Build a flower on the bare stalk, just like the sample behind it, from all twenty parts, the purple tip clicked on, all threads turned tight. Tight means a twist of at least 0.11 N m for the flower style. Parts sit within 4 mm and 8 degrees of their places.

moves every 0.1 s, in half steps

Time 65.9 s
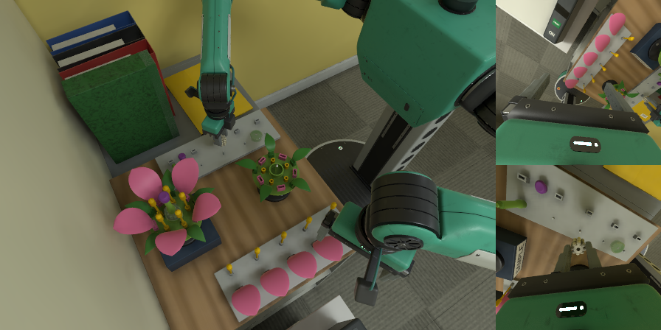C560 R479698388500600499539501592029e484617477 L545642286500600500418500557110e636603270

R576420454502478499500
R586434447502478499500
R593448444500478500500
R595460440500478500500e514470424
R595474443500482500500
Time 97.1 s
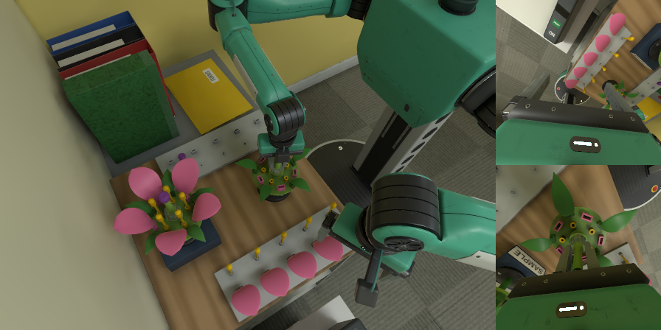C560 R518694363500600501599500511019e486632448 L545643286500600500418500557110e636603270

hold
hold
R502498504500508500500
R502498504500548500500e500492500
R502498504500592500500
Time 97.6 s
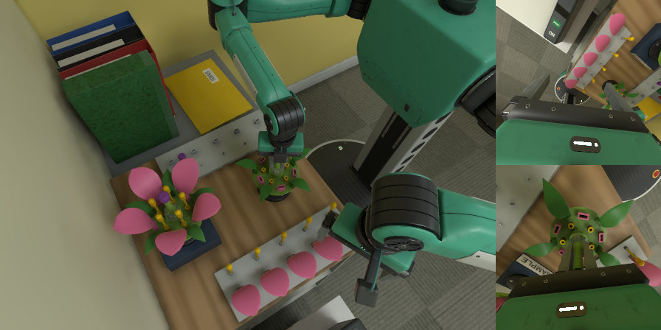C560 R518694363500600501599501486019e486631448 L545642286500600500418500557110e636603270

R502498504500612500500
R502498504500616500500
R502498504500616500500
R502498504498616501500
R502498504498618501500e500496500
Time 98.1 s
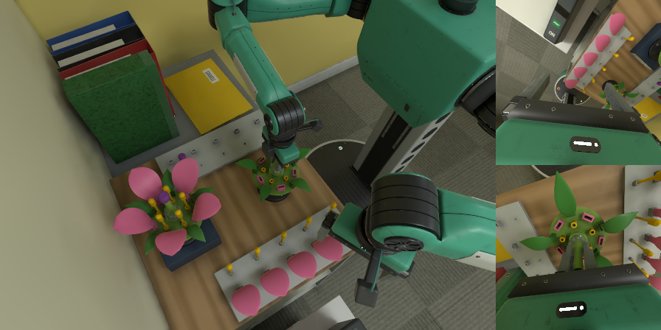C560 R518694363499600501534501406019e486631448 L545643286500600500418500557110e636603270

R502498504500618500500
R502498504499616498500
R502498504499616498500e500498500
R502498504500616500500
R502498504500616500500
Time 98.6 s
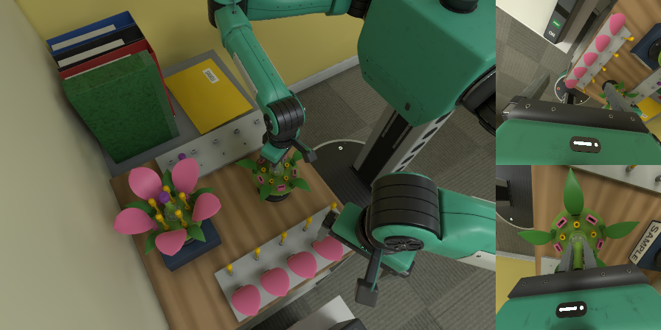C560 R518694363500600501432500427019e486630448 L545643286500600500418500557110e636602270

R501498502500616500500e501496497
R501498502500616500500
R501498502500616500500
R501498502500616500500
R501496502500616500500e500494500
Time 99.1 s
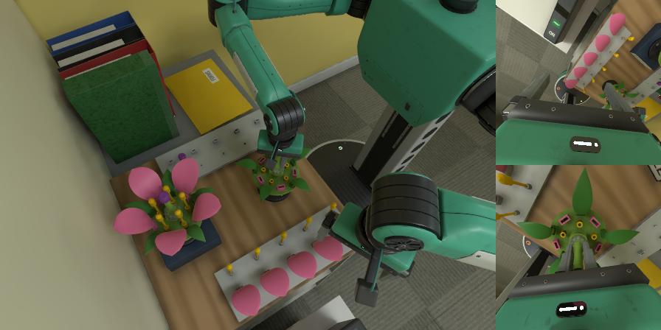C560 R518694363500600501404500526019e486629448 L545643286500600500418500557110e636602270

R501496502500618500500
R501496502500618500500
R501496502500616500500e502488499
R501496502500616500500
R501496502500616500500
